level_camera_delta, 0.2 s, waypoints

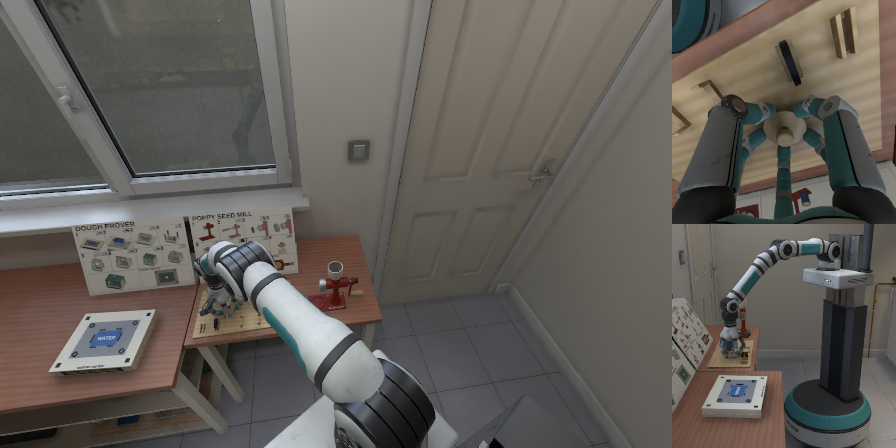R -411 965 598, 0 100 0, -36 0 93, 48, tips 0 -30 146, 30 -10 146, 19 27 146, -19 27 146, -30 -9 146. Base. Camera 1731, 0 67 74, 100 0 0

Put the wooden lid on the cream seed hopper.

R500500500500500500485t500514494i478507490m487481490r513482491l522507489
